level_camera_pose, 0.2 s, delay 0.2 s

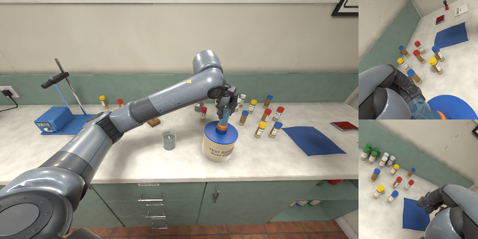R 461 168 240, 0 100 0, 36 0 93, 96, tips 17 -13 122, 29 106 123, 6 107 125, -18 107 121. L 178 316 432, 4 100 -4, -79 1 -62, 26, tips 17 -25 123, 25 -69 125, 6 -66 124, -14 -42 57. Head 21 39. Camera 544, 0 62 78, 100 0 0
R615542310500600500536500593096t500500500i500500500m500500500r500500500 L544579358504600496421501438026t500500500i500500500m500500500r500500500 E500500

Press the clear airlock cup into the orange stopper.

L544580358504600496421501438011t502486496i499509498m500505498r500501500
